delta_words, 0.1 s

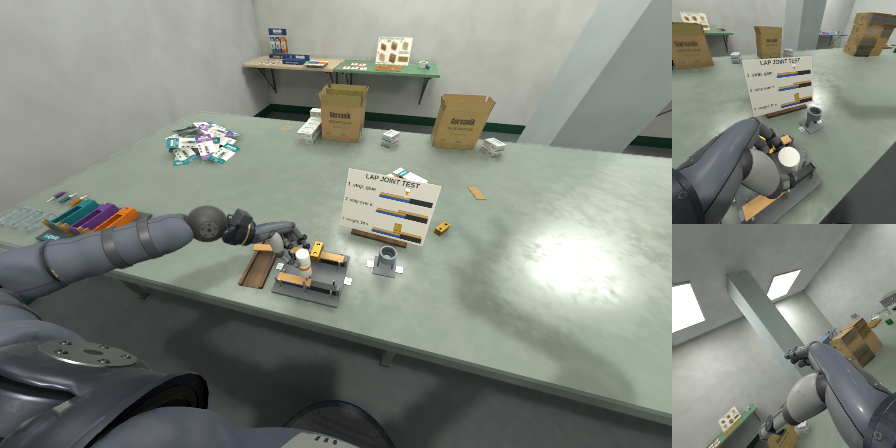R 411 -106 303, -3 2 100, 93 -37 4, 96, tips 15 -12 123, 21 106 124, 4 106 125, -13 107 122, -28 104 102. L -86 457 339, 56 77 -32, -49 0 -87, 17, tips 15 -24 124, 15 -68 125, 7 -45 63, -10 -42 56, -22 -42 51. Base. Head 17 45. Camera 610, 0 71 70, 100 0 0

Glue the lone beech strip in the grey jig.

R right 0 L down 6 near 1 tipaway 0 close 15t501487497i503512497m500500500r500500500l501501500 B500500500 E500500
